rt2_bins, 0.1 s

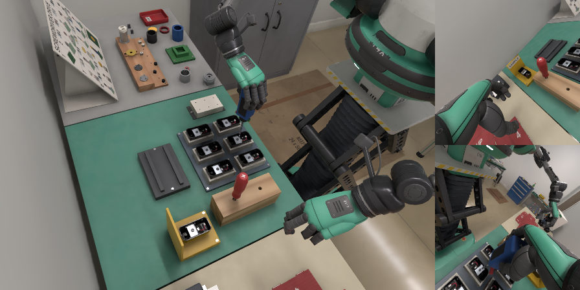R 367 -124 1007, -6 11 -99, -32 94 12, 36, tips 13 21 124, 22 71 125, 5 73 125, -13 68 121, -27 67 109. L 441 242 1006, -1 -3 -100, -97 26 0, 54, tips 15 -12 124, 23 -81 125, 6 -81 126, -10 -40 66, -21 -40 59. Base. Camera 775 337 1584, -35 -49 -80, -89 45 11

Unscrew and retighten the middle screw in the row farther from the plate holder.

0 128 128 127 128 128 128 200 128 128 128 128 128 128 128 128 128 128 128 128 128 128 128 128 128 128 128 128 128 112 128 128 128 128 128 128 128 128 128 128 128 128 128 128 128 128 128 128
